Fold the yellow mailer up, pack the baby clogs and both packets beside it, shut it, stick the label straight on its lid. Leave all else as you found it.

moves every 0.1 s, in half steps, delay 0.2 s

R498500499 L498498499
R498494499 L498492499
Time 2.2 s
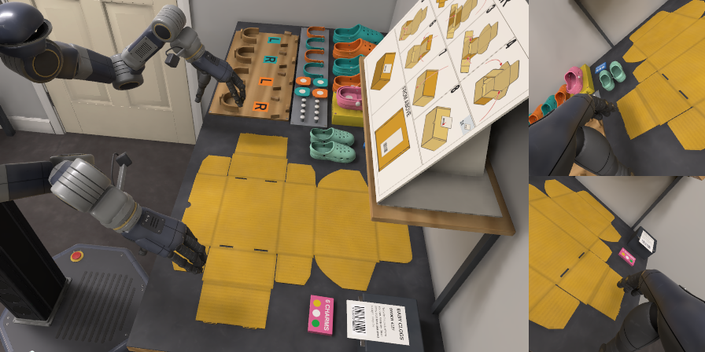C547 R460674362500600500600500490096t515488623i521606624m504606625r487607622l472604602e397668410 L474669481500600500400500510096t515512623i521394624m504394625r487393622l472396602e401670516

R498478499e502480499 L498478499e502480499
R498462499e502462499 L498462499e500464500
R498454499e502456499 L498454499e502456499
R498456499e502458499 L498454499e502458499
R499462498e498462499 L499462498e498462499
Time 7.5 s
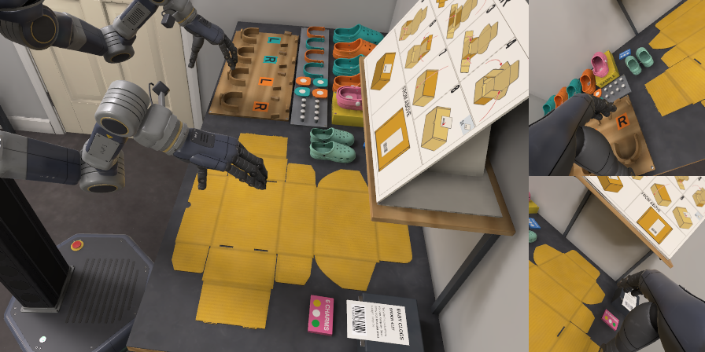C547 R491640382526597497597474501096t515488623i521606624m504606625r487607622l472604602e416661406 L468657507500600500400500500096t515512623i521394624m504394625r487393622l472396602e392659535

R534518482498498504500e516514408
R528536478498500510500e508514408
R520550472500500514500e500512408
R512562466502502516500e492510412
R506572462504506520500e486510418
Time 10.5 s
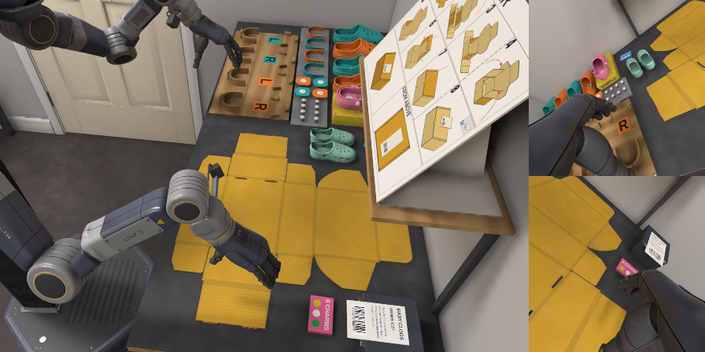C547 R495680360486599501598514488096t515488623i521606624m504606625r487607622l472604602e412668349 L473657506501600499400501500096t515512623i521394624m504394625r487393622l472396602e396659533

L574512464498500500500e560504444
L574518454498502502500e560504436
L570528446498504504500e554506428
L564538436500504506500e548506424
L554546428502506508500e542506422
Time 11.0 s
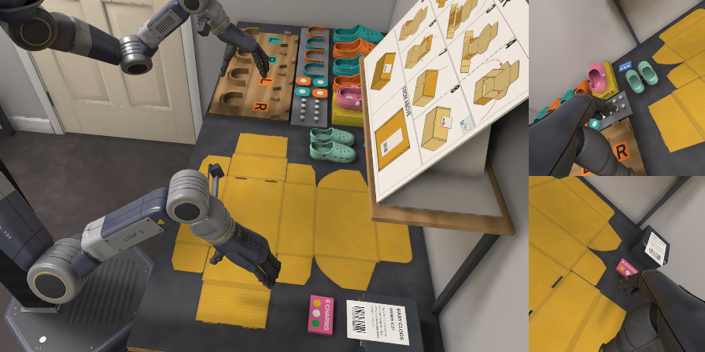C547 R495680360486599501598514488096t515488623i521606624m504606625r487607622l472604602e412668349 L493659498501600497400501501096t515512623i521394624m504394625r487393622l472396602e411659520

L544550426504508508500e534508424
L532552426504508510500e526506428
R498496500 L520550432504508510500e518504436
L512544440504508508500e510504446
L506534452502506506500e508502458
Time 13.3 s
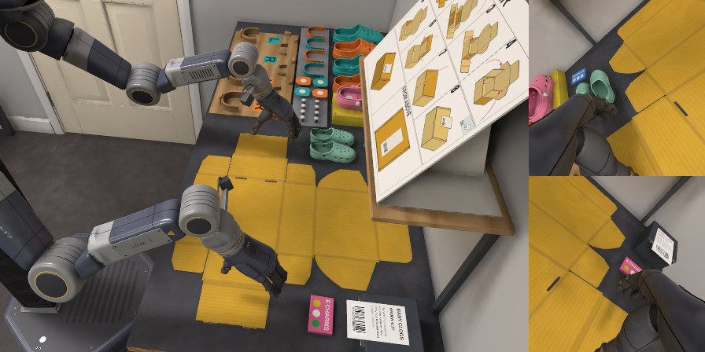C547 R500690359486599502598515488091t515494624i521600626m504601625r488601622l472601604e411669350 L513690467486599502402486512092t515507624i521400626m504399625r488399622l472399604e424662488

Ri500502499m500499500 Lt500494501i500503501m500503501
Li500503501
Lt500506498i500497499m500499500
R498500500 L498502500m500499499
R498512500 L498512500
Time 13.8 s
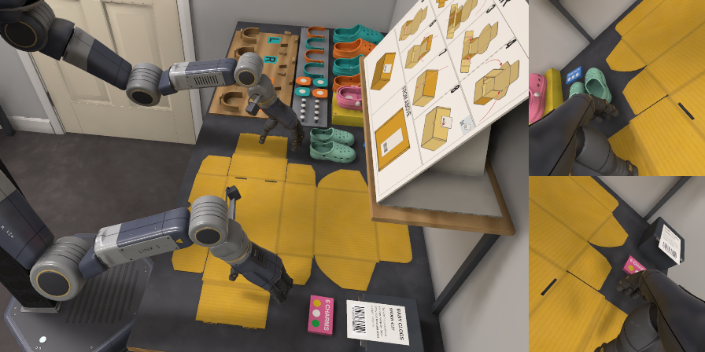C547 R502695359486599502598514488090t515495624i521599625m504599625r488600622l472600605e411669351 L516695467486599502402486512079t515497626i521405627m504402626r488400622l472400605e424661487

R496524502 L496524500
R496532502 L496532500
R496532500 L494532502
R496524500 L496524502
R498514500 L498514500
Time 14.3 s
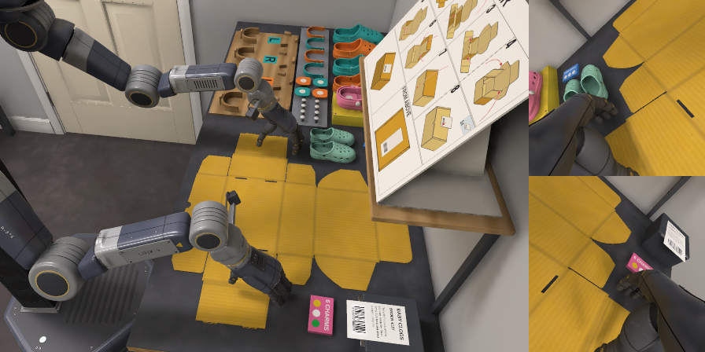C547 R502700359486599502598514487090t515494624i521600625m504599625r488600622l472600605e410671351 L515700467486599502402486512089t515505624i521401625m504401625r488400622l472400605e423663487

L498508500
hold
Lm500498501
hold
R496506502m500502501 Lm500497501
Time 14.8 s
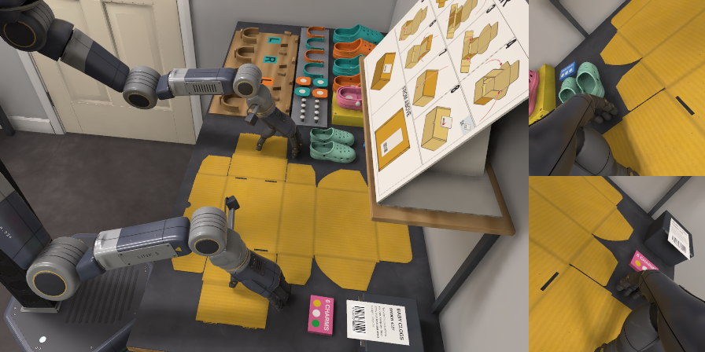C547 R502702359488599502598513488090t515494624i521600625m504598625r488600622l472600605e409672352 L516702467488599502401488512088t515505624i521401625m504403625r488400622l472400605e422664487

R494506502 L492506502
R488506502 L488506502
R480504502 L480506502m500497500
R472504504 L470504504
R462504506 L462504504m500502501
R454504506m500496501 L456504506
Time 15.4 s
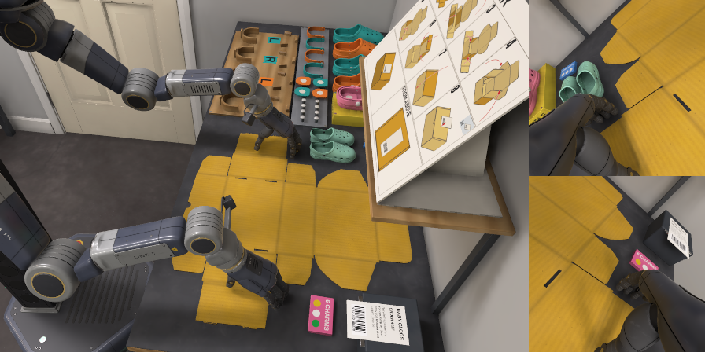C547 R500702359488599502598512487092t515495624i521600625m504603625r488600622l472600605e407673352 L513702468488599502401488512092t515505624i521401625m504396625r488400622l472400605e420665487

R452504506m500495501 L454504508m500505501
R452504506m500494501 L452504506
R452504506i500499501m500494501 L452504506m500506501
R454504506 L452504506i500501501
R454504506i500498501m500495501e470514502 L454504506m500505501
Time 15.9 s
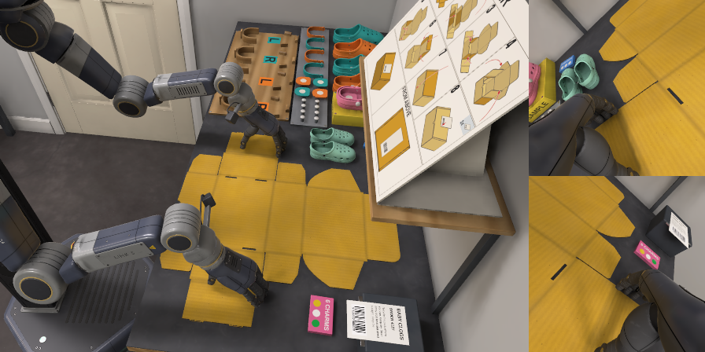C547 R489702360488599502598512487091t515495624i521600625m504601625r488600622l472600605e399678353 L503702469488599502401488512091t515505624i521400625m504398625r488400622l472400605e412673489

R452504506e470514502 L454506508
R452504506 L452506508
R454506506i500499500m500496500 L452506506
R458506506 L458506506i500501500m500504500
R462504504 L464506506500500506500
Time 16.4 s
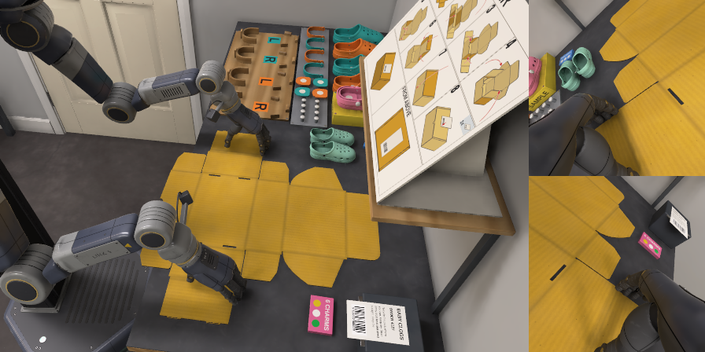C547 R478702362488599502598512487090t515495624i521599626m504599626r488600622l472600605e390683355 L491702470488599502401488512090t515505624i521401626m504400626r488400622l472400605e403679490

R472504504i500500499 L472504504
R482504502 L480504502
Ri500501499m500498500
Ri500501500
Rm500499500
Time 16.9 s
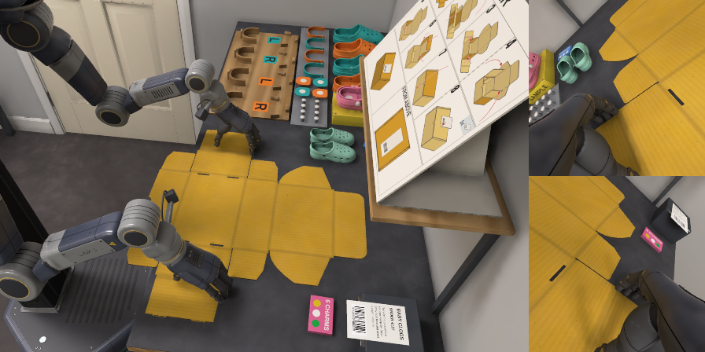C547 R471702362488599502598512488089t515494624i521598625m504598625r488600622l472600605e384686358 L485702471487599502402487512089t515505624i521401626m504401625r488400622l472400605e398682489

Li500500499
hold
R498498498 L498500504m500502501
R500492496m499499501 L500494506500502502500
R502476494502500502500 L502478504i500500501
R504460492508502500500t500497500i500503500m500504500r500503500l500502499 L498462500502506498500t500494501i500507501m500504500r500504500l500501500
R504458492522506500500t500493499i500504500m501509500r500506500l500505497 L482460484504518490500t500494500r500510500l501507503
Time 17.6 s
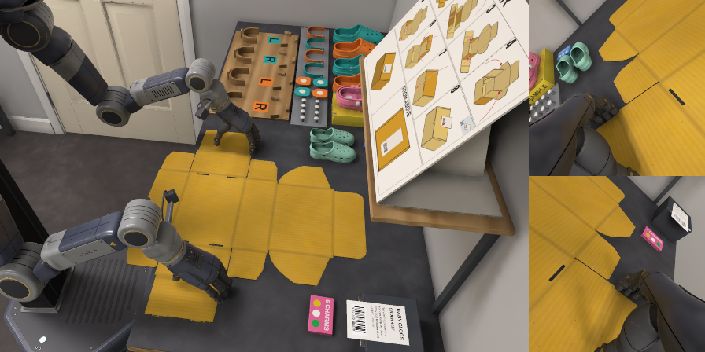C547 R471702362487599502598514488089t515494624i521599625m504598625r488600622l472600605e385685358 L485702471486599502402486513088t515505624i521401625m504402626r488400622l472400605e398682490

R502468492536508500500i500504500r500506500 L466468470508530482500t500494500i500504500m500504499r500505500l500506503
R502480492548512498500i500503499r500504500 L450484456512542476500t500496500i500503500m500504500r500505500l500506503
R504490490556514500500 L440496448512550470500t500499500i500499500m500500499
R508492492560516504500 L436500444512554470500t500492501i500504500m500501500
R512488492560516508500l500499501 L436500446514554470500t500498500i500502500m500502500r500501500
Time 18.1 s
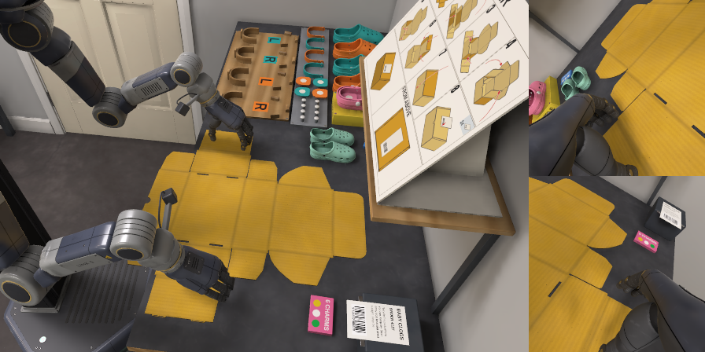C547 R472693361488595528597517485096t515488623i521603625m504606626r488606622l472604602e389683355 L479694466500600509406497533076t515498624i521408626m504408625r488408622l472407608e393684489

R518486492560514514500 L436502446514552468500t500494500
R524484492558514520500l501500500 L434504446514552468500t500487499i500506500m500505499
R528480492554514526500l500501500 L434504446514554470500t500499500i500501500m500501500
R530476492552512532500 L434502446514554470500t500506500i500499500
R530476490550510534500 L434502446514554468500
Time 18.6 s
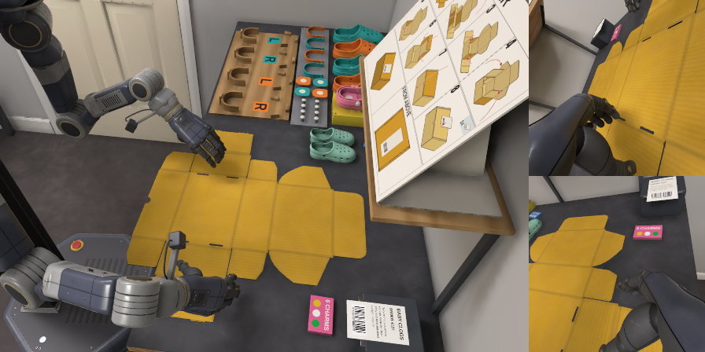C547 R477689360487564576592536486096t515487623i521602625m504607626r487607622l472604603e394680352 L463694451535593513435514575064t515490625i521412626m504411625r488410622l472409609e368690483

R530476490548510536500 L434504446514554468500
R530476488548510540500 L434504448514554470500
R526476488546508540500 L434504448514554470500
R522480490540506536500 L434504448514552470500
R516484492532506530500 L438504452512548472500e452482500
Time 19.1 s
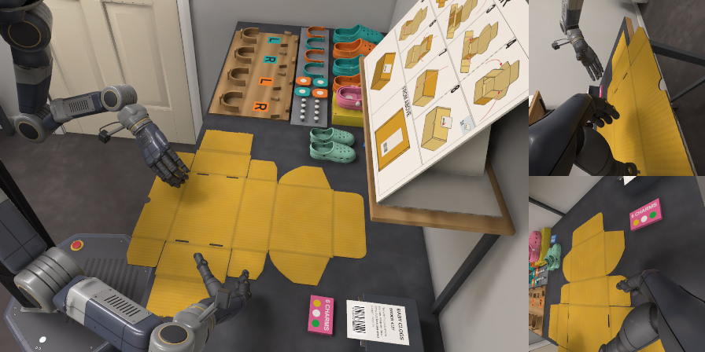C547 R485681358482515597574567503096t515487623i521602625m504607626r487607622l472605602e408669345 L446694435564577499485514598069t515496625i521411626m504411625r488410622l472409609e344687476

R508490496518504518500 L452504462510536478500
R502496500508502508500 L468502476506524486500
R500498502 L484500490502512494500
hold
L498500502500500500500
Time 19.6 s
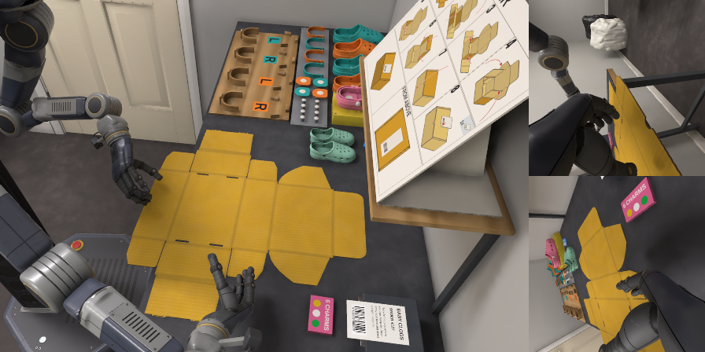C547 R490677356486487598557580519096t515487623i521602625m504607626r487607622l472605602e415661342 L433695423575562479524503597070t515496625i521411626m504411625r488410622l472409609e333682477

hold
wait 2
L500500502
hold
hold
L498500502
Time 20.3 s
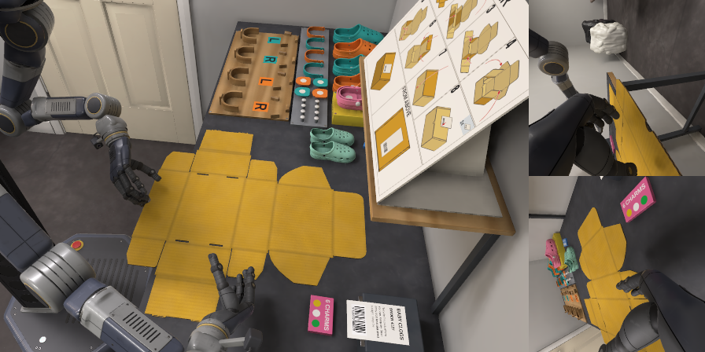C547 R490676356486487598557580519096t515487623i521602625m504607626r487607622l472605602e415661342 L432695422576562478526503597070t515496625i521411626m504411625r488410622l472409609e333682477

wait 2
L500508502
L502518502
L504530502
L504536502
L500534502
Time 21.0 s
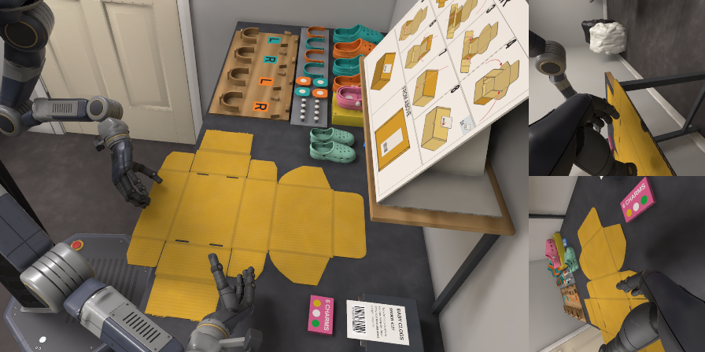C547 R490677356486487598557580519096t515487623i521602625m504607626r487607622l472605602e415661342 L433698422576562478526503597070t515496625i521411626m504411625r488410622l472409609e332682477

L498528502
L496520502
L496516502
L496514502
L496512502
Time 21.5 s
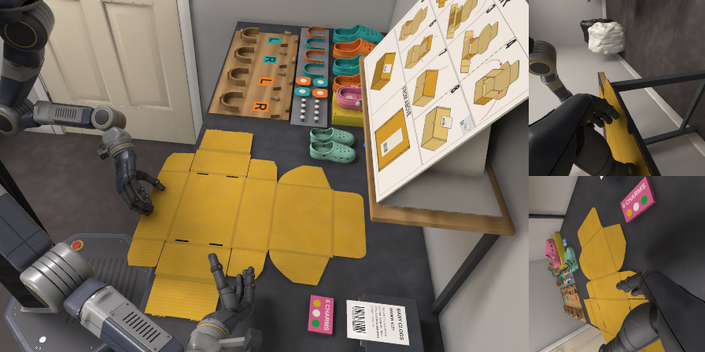C547 R490676356486487598557580519096t515487623i521602625m504607626r487607622l472605602e415661342 L433705423576561478525503597069t514495625i520411626m504411625r488410622l472409609e331681477

L498510502500502500500
R498498504 L498512502t504500500
L498512502t505500500
L498512502t506500500
L498510502t507500500
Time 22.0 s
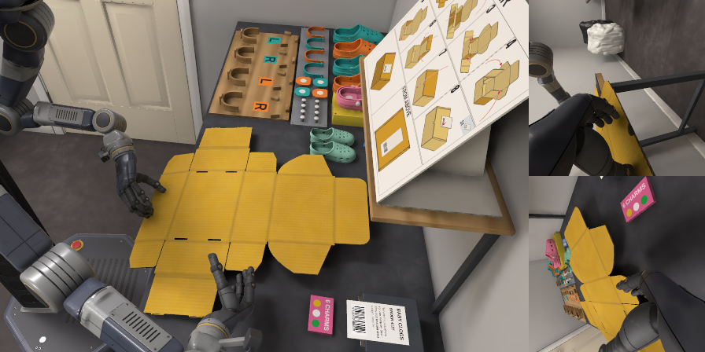C547 R490676356486487598557580519096t515487623i521602625m504607626r487607622l472605602e415661342 L433708423576561478526502596070t511496624i521411626m504411625r488410622l472409609e330681477

L498510500t508500500
L498508500t508500500
L498506502t508500501
L500506502
hold
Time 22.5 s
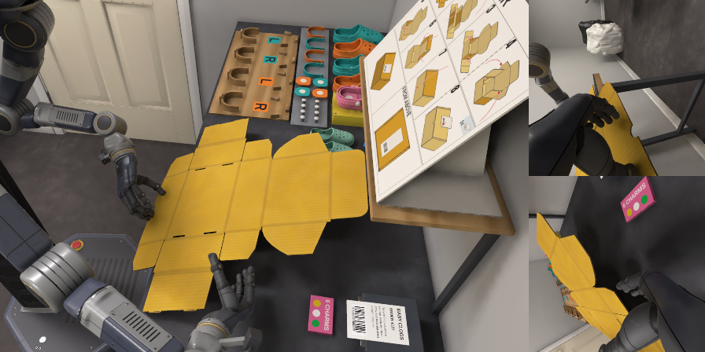C547 R490677356486487598557580519096t515487623i521602625m504607626r487607622l472605602e415661342 L433710423576561478526502596070t515496624i521411626m504411625r488410622l472409609e330681477

hold
hold
R502502508500500502500
R510504516 Lt503500500
R518506530500500502500
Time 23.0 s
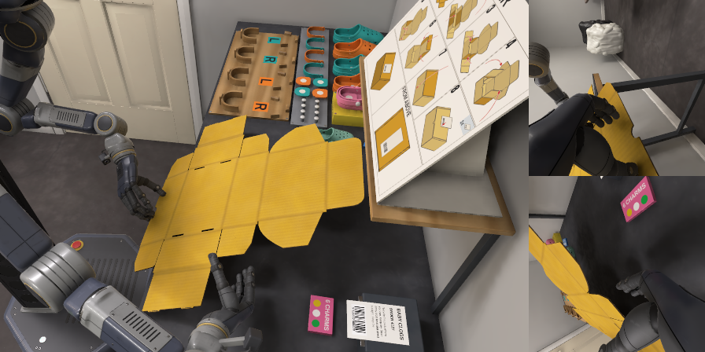C547 R490677356486487598557580519096t515487623i521602625m504607626r487607622l472605602e415661342 L433710423576561478526502596070t517496625i521411626m504411625r488410622l472409609e330681477

R524508544500502502500 Lt502499500
R528508554
R530506558 Lt501499500
R528506558500500500500
R528508558
